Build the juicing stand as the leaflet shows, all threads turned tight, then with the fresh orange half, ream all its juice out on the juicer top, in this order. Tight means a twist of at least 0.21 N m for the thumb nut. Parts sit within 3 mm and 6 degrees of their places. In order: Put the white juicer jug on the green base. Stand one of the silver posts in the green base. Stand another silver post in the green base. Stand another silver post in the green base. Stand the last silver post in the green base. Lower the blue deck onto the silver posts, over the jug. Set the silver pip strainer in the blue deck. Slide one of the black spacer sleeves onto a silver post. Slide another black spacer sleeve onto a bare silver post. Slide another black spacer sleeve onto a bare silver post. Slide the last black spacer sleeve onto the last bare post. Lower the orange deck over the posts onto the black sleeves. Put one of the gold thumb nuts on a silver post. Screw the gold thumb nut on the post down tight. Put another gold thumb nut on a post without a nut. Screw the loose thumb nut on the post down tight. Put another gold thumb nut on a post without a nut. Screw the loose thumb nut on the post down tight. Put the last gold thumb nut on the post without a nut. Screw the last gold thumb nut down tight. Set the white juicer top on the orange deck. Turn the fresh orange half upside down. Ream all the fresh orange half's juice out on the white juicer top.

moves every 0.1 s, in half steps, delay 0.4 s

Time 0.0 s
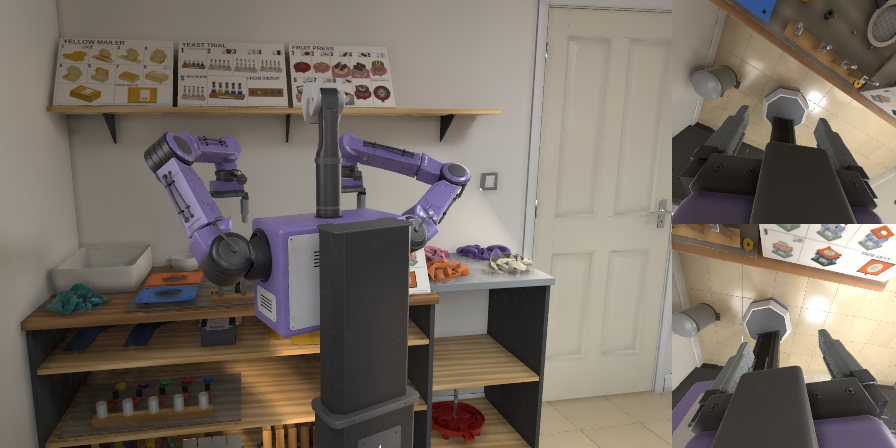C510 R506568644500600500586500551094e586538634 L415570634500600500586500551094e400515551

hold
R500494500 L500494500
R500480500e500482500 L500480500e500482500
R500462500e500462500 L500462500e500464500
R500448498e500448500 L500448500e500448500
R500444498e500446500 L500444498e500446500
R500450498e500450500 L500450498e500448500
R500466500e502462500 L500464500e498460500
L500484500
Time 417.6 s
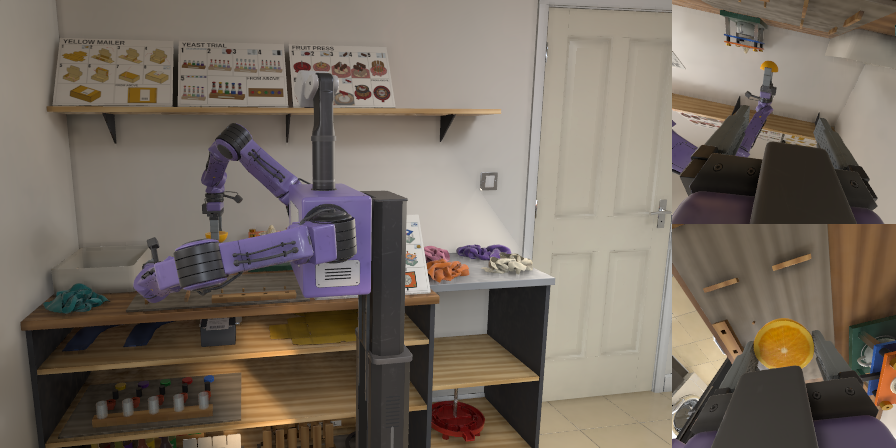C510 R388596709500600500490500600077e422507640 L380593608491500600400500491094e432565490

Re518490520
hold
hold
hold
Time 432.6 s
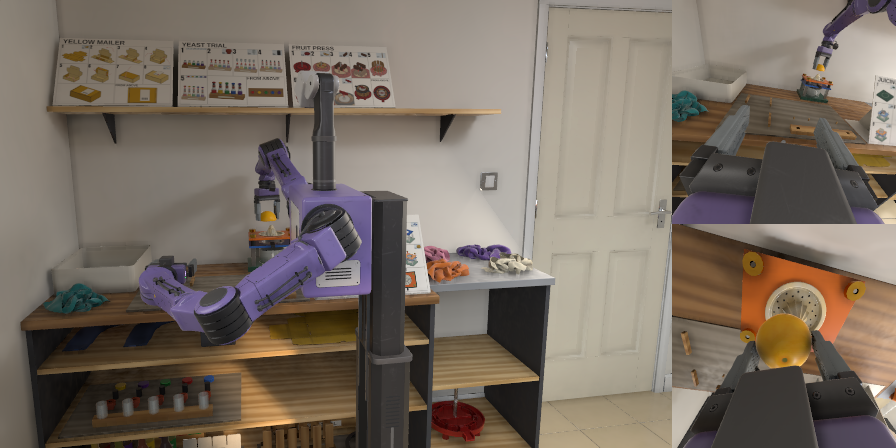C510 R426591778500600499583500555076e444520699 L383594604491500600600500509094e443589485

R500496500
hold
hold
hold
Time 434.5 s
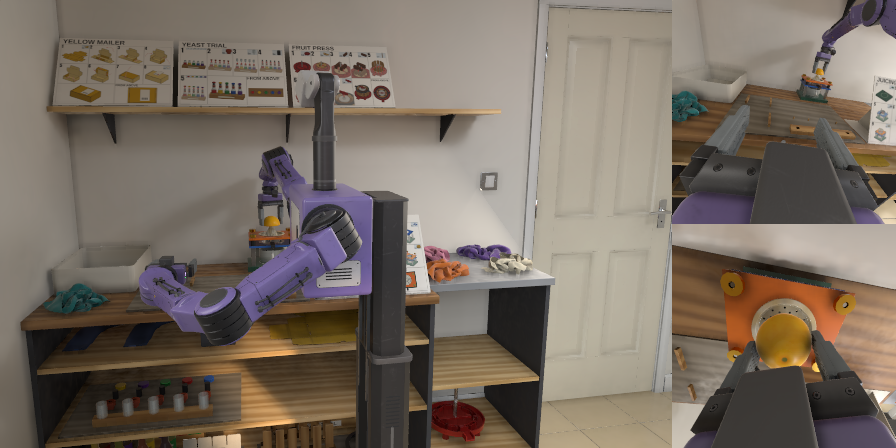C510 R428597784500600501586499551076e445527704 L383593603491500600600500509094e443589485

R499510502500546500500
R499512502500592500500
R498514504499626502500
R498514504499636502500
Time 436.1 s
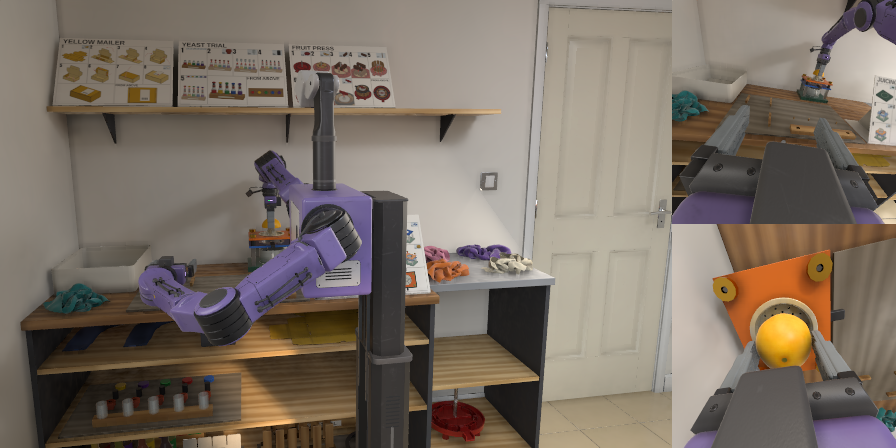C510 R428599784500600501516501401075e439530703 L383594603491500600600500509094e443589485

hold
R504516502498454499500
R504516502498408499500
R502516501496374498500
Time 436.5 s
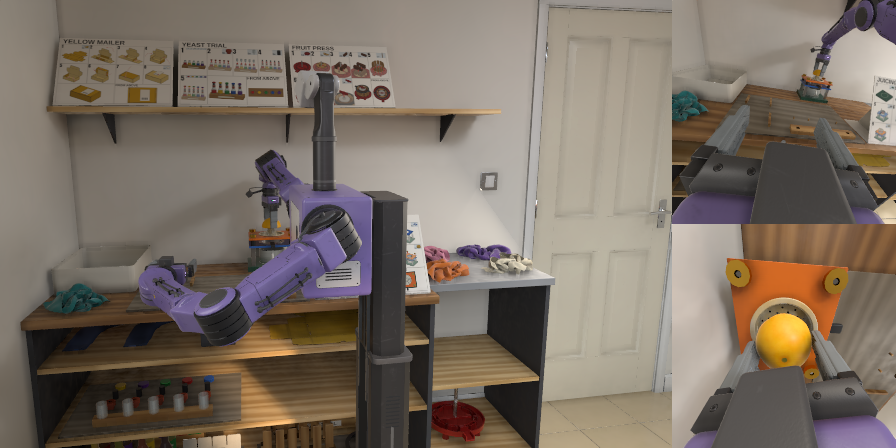C510 R428599784500600501542501409075e440530703 L383594603491500600600500509094e443589485

R501516503496366498500
R503516503498364499500
R500510504500364500500e509494504
R500498500500364500500e507494503
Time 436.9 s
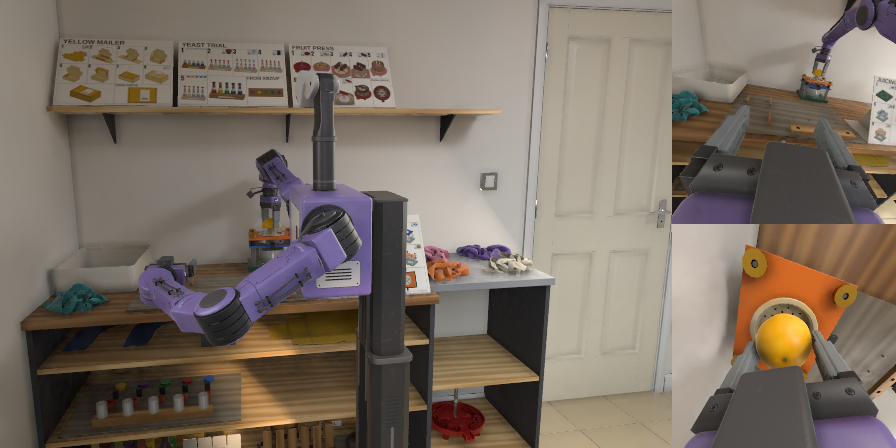C510 R428599784500600501562501421076e440529703 L383594603491500600600500509094e443589485

R501500498500372500500
R500498500500410500500
hold
hold
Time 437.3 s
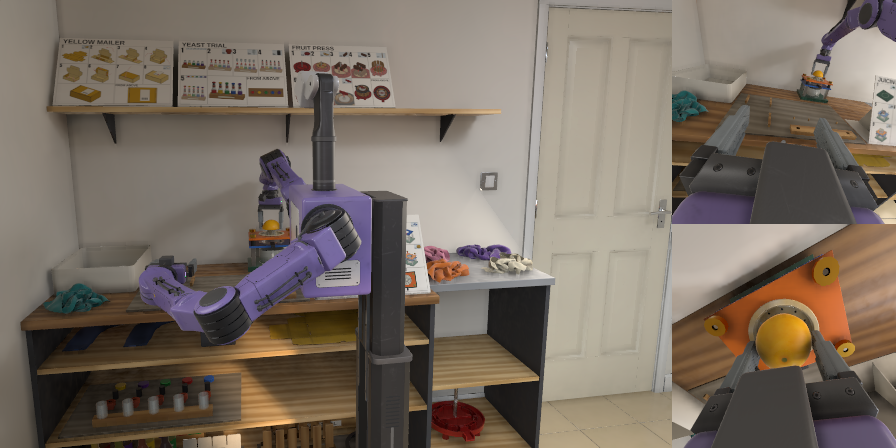C510 R428602785500600500600500503076e443528704 L383594604491500600600500509094e443589485

R500498500500498500500
hold
hold
R501504498
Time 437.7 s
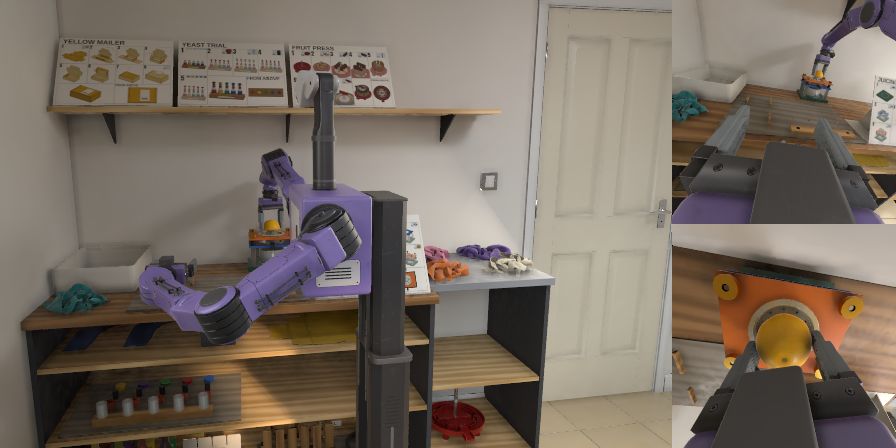C510 R428602785500600500587500550076e445528704 L383594604491500600600500509094e443589485

R501510498500492500500
R499510497500454500500
R499512497500410500500
R498514499498378499500e505504504
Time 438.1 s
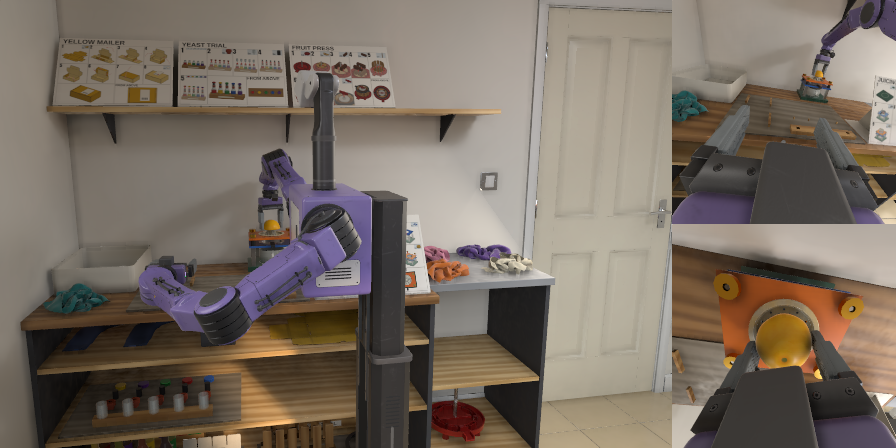C510 R428602785500600500586500550076e445528704 L383594603491500600600500509094e443589485

R499516502498366499500e504504502
R499514502498364499500e497508501
R500516500498362499500e501504503
R500514500498362499500e499504502
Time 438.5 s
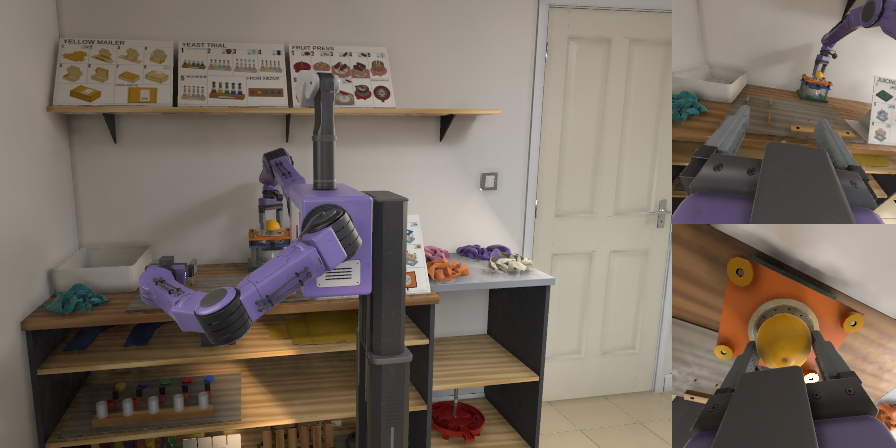C510 R428602784500600501565499576075e445528705 L383593603491500600600500509094e443589485

R500516500498378499500e499502502
R501514498498456499500e493504501
R500516500498544499500
R500516500498606499500
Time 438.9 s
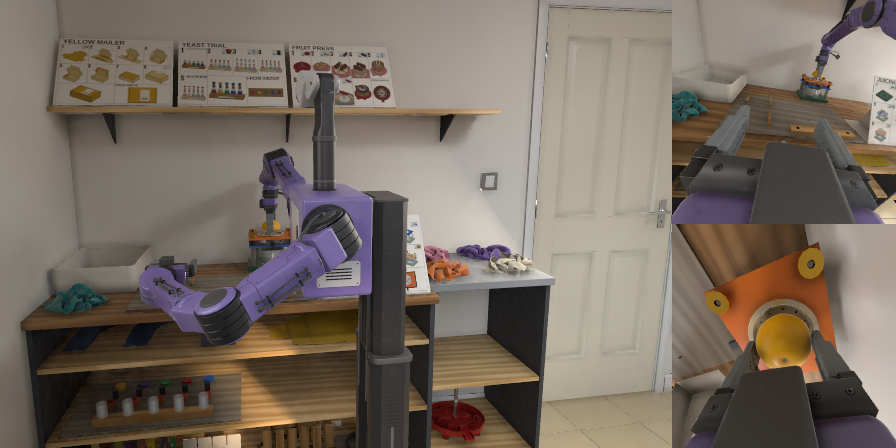C510 R428602785500600501499499600075e446528705 L383593603491500600600500509094e443589485

R500514500498630499500
R499516502498636499500
R499514502497638501500
R499516502499638502500
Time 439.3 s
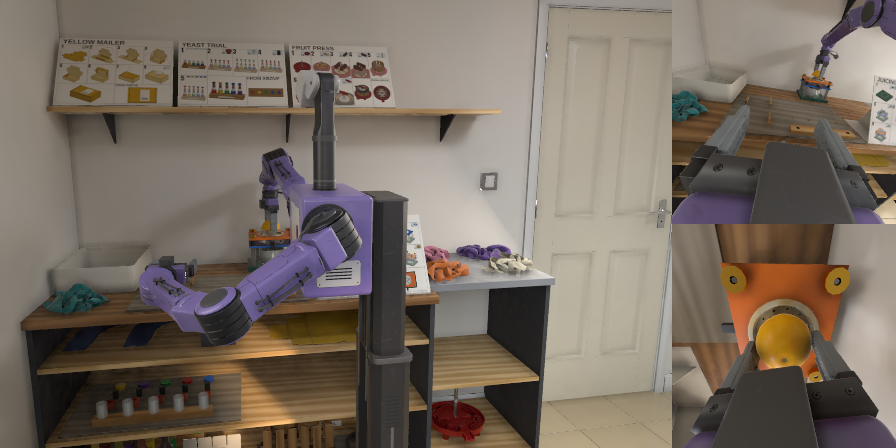C510 R428602784500600501463499593075e445528704 L383593603491500600600500509094e443589485

R499514502500638500500
R500516504500640500500
R500514504498640499500
R500516504500638500500
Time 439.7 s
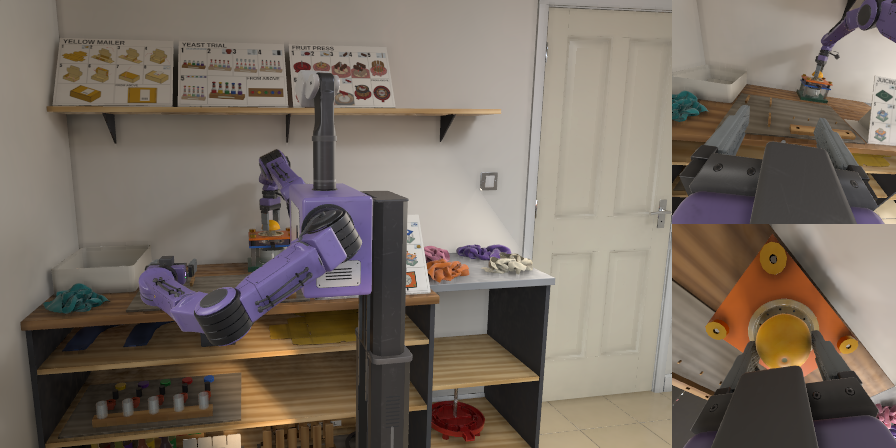C510 R428602784500600500550500586075e443529704 L383593603491500600600500509094e443589485

R502514505500638500500
R502516505500638500500
R502514505500638500500
R503514503499638502500e487512499
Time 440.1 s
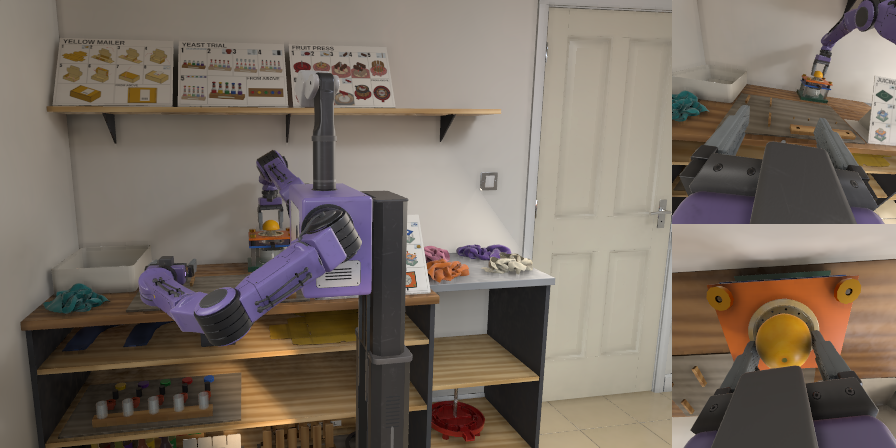C510 R428602784500600500598500520076e441530703 L383594603491500600600500509094e443589485

R503514503499638502500e486514498
R504514502498638499500
R504514502498624499500
R506514502498546499500
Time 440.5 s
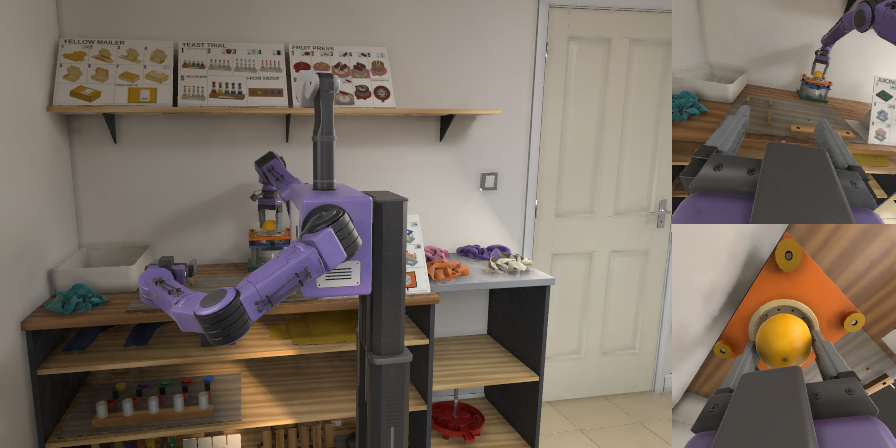C510 R428602784500600500581500442075e439531703 L383593603491500600600500509094e443589485

R506514500498458499500
R506514500498394499500
R506514502498370499500e507500503
R506514502498364499500
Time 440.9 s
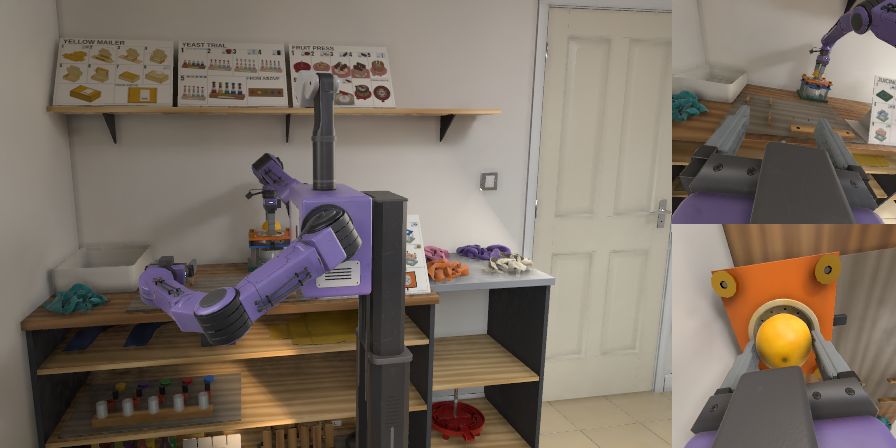C510 R428602784500600501517501402075e437533702 L383594603491500600600500509094e443589485

R504514502499364497500
R503514503499364497500
R503514503499364497500
R503514503498364499500
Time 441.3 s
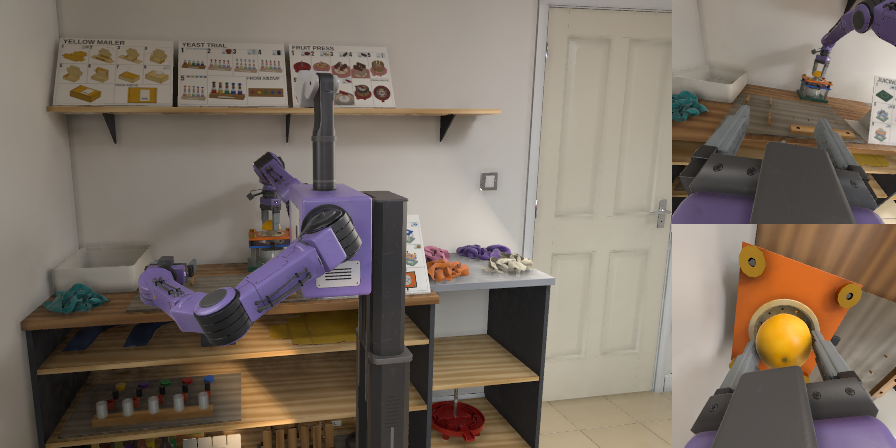C510 R428602784499600501561501421075e438532703 L383594603491500600600500509094e443589485

R503514503498364499500e508500506
R501514503498362499500e503502503
R501514503498362499500e503504503
R501514503498362499500e507500505
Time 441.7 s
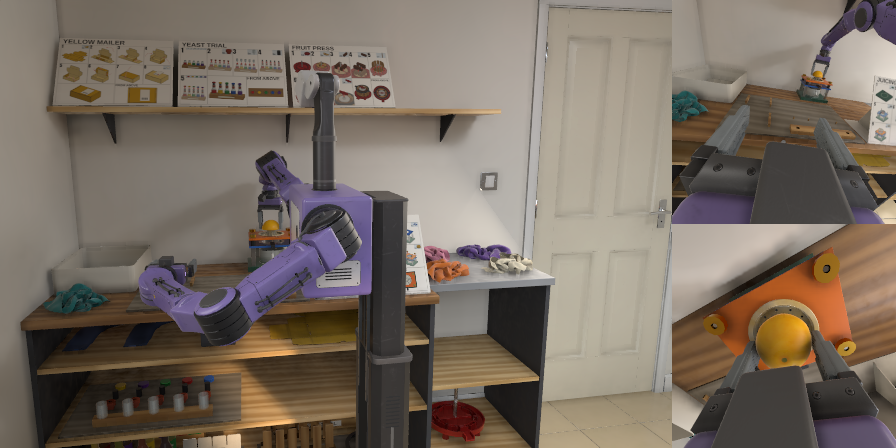C510 R428602784500600501600500502076e440531703 L383593603491500600600500509094e443589485

R499514502498364499500
R499514502498364499500
R499514502498364499500
R499514502498362499500
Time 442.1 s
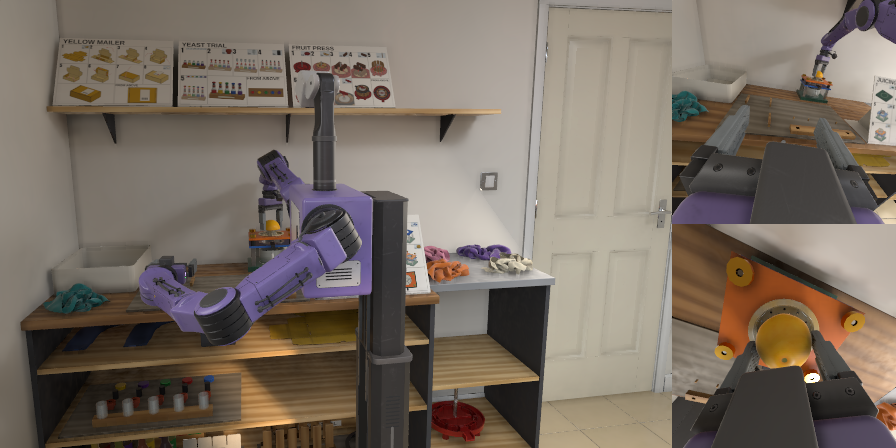C510 R428602784500600500565500576076e441530703 L383593603491500600600500509094e443589485

R500514500498378499500
R498514499497454501500
R499514497497536501500
R498514499497560501500
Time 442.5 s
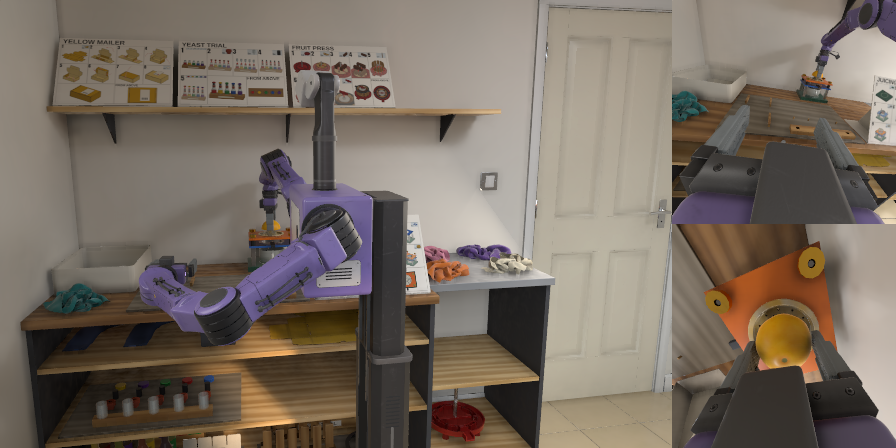C510 R428602785500600501499499600075e444529704 L383593603491500600600500509094e443589485

R500514500498542499500
hold
hold
hold
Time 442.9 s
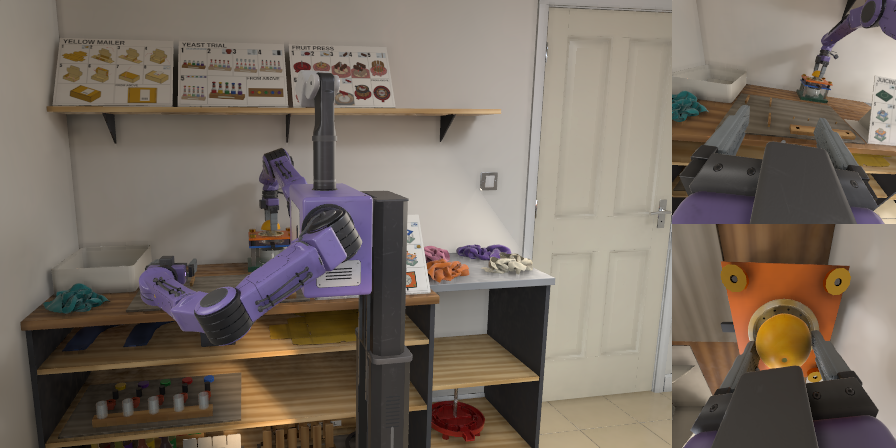C510 R428602785500600501462499592075e445528705 L383593603491500600600500509094e443589485

R500516500500548500500e488506497
R498516499499594502500e480510496
R498516499497628501500
R500516500497636501500
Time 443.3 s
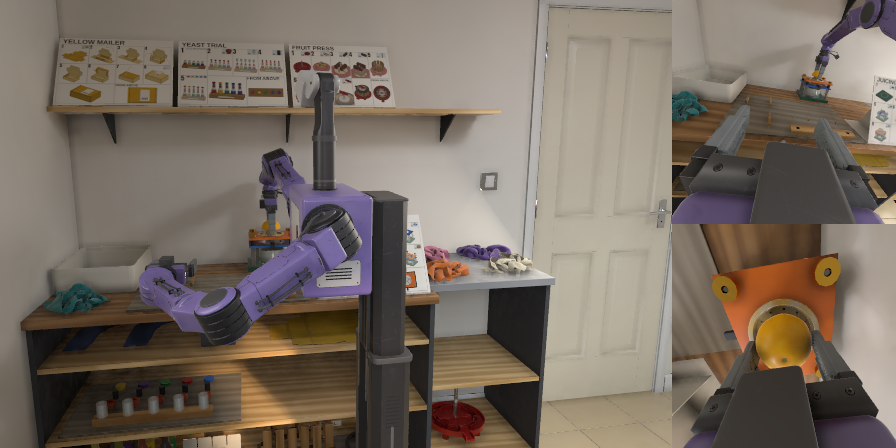C510 R428602784500600501479499598076e445528704 L383593603491500600600500509094e443589485

R499516502497638501500
R499516502498638499500
R501516503498638499500
R501516503498630499500
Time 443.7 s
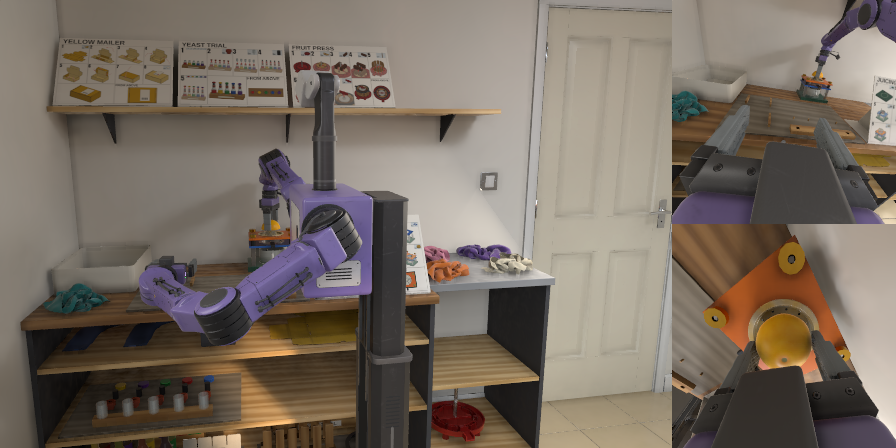C510 R428602784500600501532499595075e442529704 L383593603491500600600500509094e443589485

R500516504499592502500
hold
R501504503500514500500
hold
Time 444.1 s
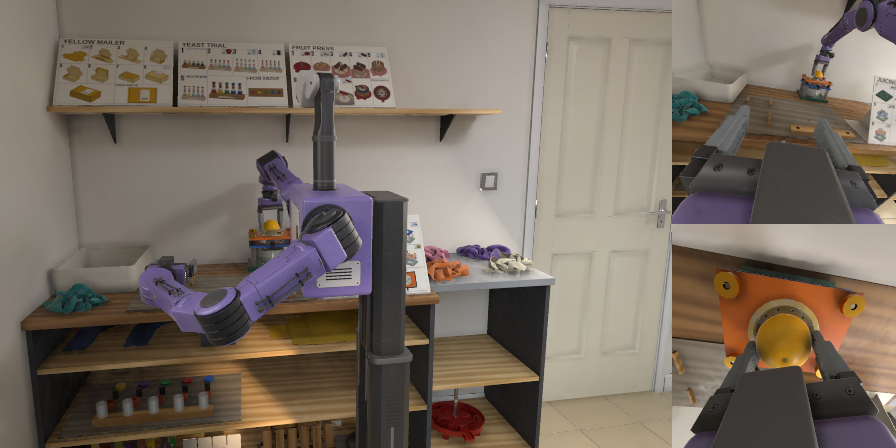C510 R428602784500600500591500541076e440530703 L383593603491500600600500509094e443589485

hold
hold
R502506496
R502510494500508500500
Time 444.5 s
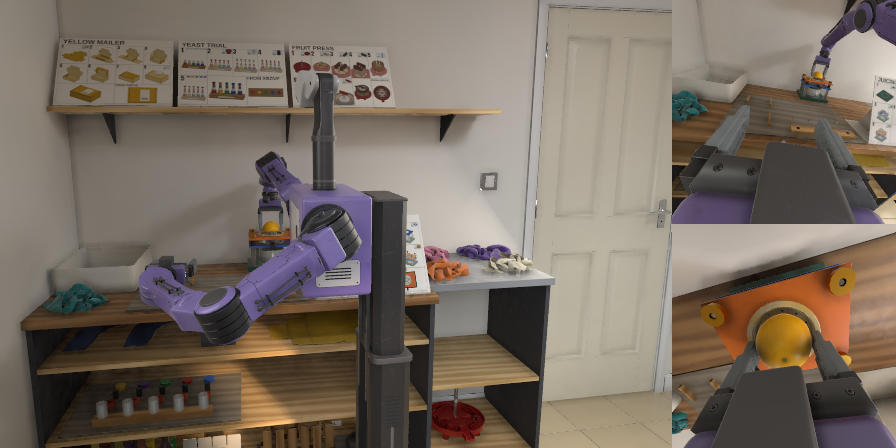C510 R428603785500600500599500512076e440531703 L383594603491500600600500509094e443589485

R503510493500546500500e487502495
R503512493498590499500e484510496
R502512494498622499500e484512496
R501512498497634501500e488512497
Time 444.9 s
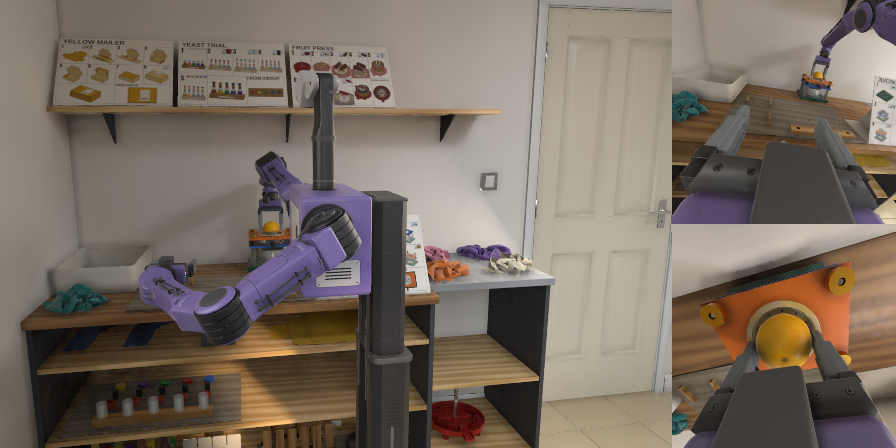C510 R428603784500600500599500511076e440531703 L383594603491500600600500509094e443589485

R501512498497638501500
R503514499497638501500
R503514499498638499500
R505514498498624499500
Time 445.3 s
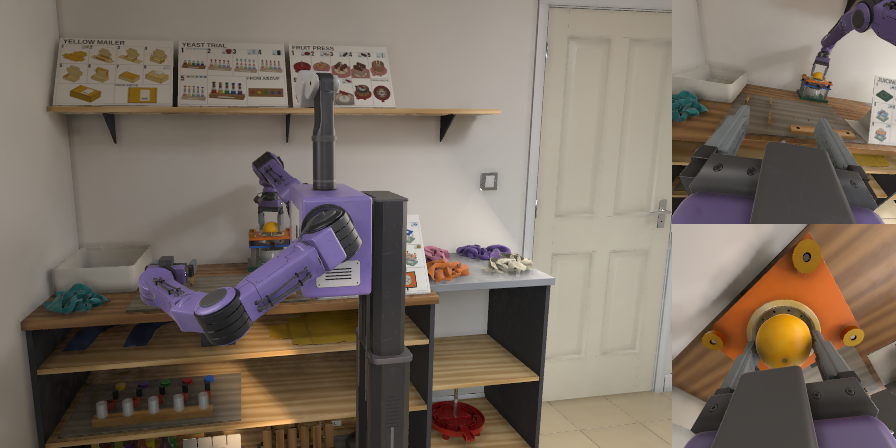C510 R428604783500600501591500460075e437531702 L383594603491500600600500509094e443589485

R505514498498546499500
R506514496496458498492e502504501
R507512494496394498500e503502503
R506512496496370498500
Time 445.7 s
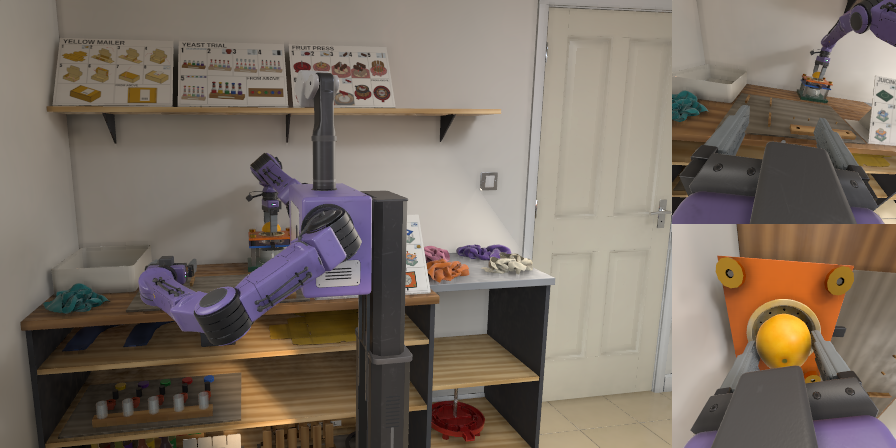C510 R428604784500600501532501405075e436532701 L383594603491500600600500509094e443589485

R506510496496364498500
R505512498497362497500
R503510499499362497500
R503510497498362499500e509496504
